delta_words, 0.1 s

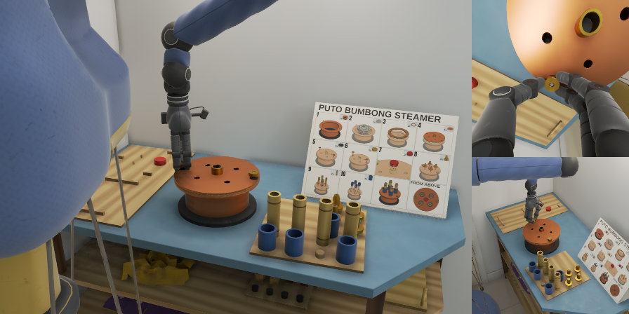R -160 562 1247, 1 100 0, 16 0 -99, 18, tips 0 -21 176, 15 20 178, -15 19 178. Base. Camera 696, 0 40 92, 100 0 0

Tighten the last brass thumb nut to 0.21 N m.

R right 2 cw 24 close 15t500511496i500490497m500491496 B500500500
